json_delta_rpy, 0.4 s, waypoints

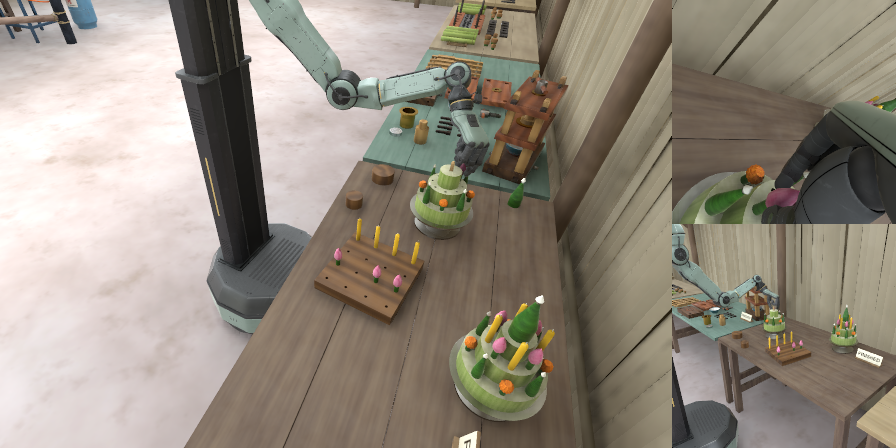R 749 67 210, -7 -18 -98, 79 -61 5, 6, tips 20 39 149, 21 76 151, 8 53 79, -13 51 70. Base. Camera 864 -994 847, -34 67 -66, 88 47 2

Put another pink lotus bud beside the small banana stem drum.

{"arm": {"position": {"x": 0.1, "y": 0.1, "z": 0.3}, "rotation": {"roll": 0.0, "pitch": -0.1, "yaw": 0.0}, "grip": 0.16, "thumb": {"thumb_x": -0.1, "thumb_y": -8.3, "thumb_z": 0.0}, "index": {"index_x": -1.0, "index_y": 6.4, "index_z": 0.1}, "middle": {"middle_x": 0.0, "middle_y": 1.0, "middle_z": 4.0}, "ring": {"ring_x": 0.0, "ring_y": -2.0, "ring_z": 6.0}}}
